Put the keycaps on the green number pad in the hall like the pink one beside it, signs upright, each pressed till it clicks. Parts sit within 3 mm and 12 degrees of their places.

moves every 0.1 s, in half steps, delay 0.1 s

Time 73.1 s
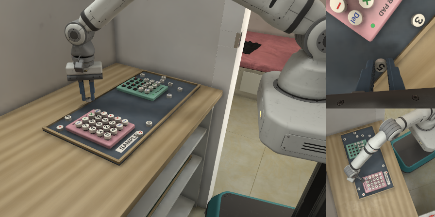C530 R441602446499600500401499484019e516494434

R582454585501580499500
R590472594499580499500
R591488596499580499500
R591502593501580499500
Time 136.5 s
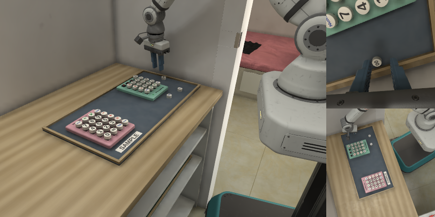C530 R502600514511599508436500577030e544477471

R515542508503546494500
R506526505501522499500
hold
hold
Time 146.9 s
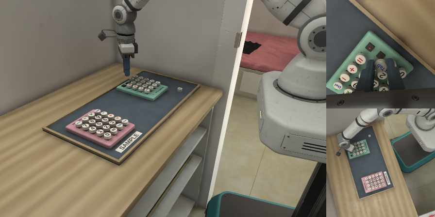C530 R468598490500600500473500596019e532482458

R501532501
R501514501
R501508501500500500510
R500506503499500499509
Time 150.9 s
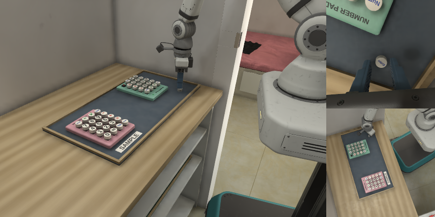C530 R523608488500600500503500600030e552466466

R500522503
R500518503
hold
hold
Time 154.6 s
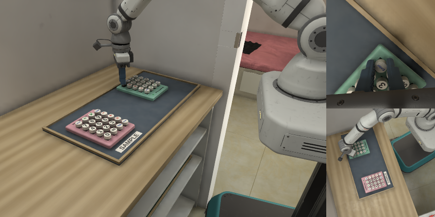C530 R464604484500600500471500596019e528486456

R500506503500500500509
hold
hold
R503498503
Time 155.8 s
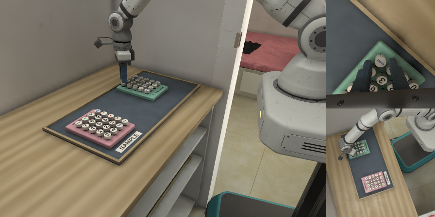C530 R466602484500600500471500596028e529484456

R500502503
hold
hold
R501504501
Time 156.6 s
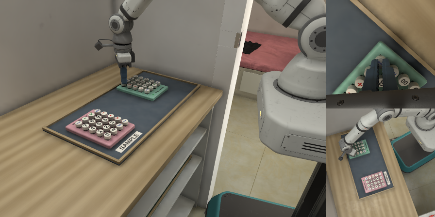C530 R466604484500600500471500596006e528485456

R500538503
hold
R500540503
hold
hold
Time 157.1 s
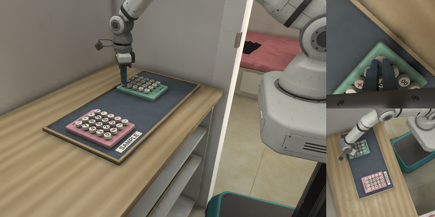C530 R466604484499600500471499596006e528486456

R500506503
R501472501499500499540
R507438498499500499540
R521414492500500500540
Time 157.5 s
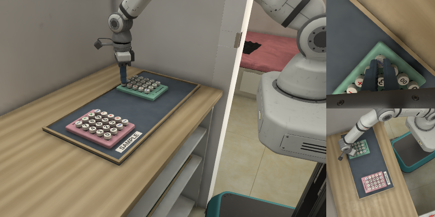C530 R466601484500600500471501596012e529484456

R539414484500500500540
R554420476500500500540
R566420471500500500540
R573422469500500500536
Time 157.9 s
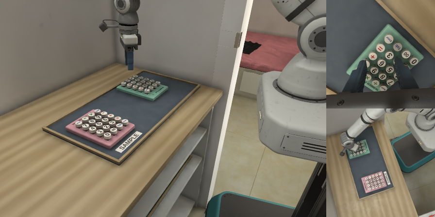C530 R474584480500600500471500596048e537470452

R575430468
R575438468
R568448469
R558458474
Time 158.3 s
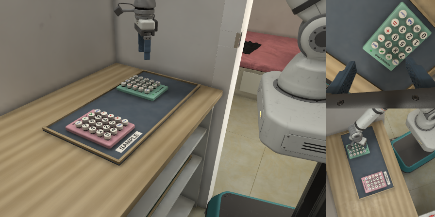C530 R489570473499600500471500596080e552454445

R536476487
hold
R501502501
R499504501
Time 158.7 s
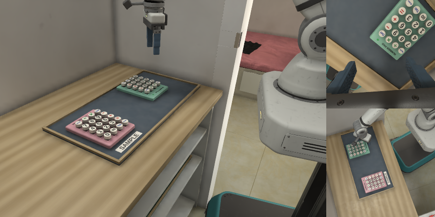C530 R495565470500600500471500596080e559448441

hold
hold
hold
hold
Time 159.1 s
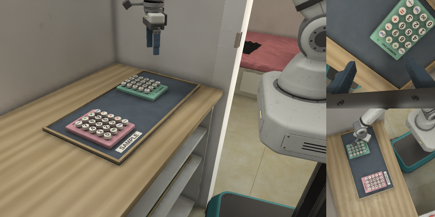C530 R495565470500600500471500596080e559448441

hold
hold
hold
hold
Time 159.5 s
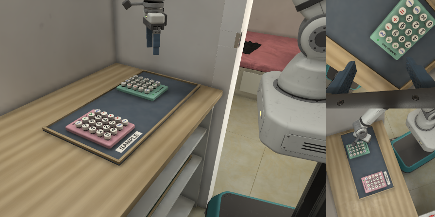C530 R495565470500600500471500596080e559448441

hold
hold
hold
hold
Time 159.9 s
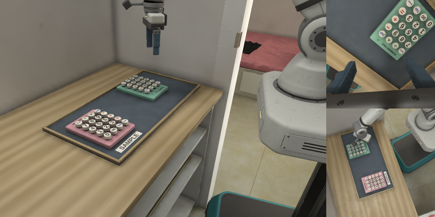C530 R495565470500600500471500596080e559448441

done
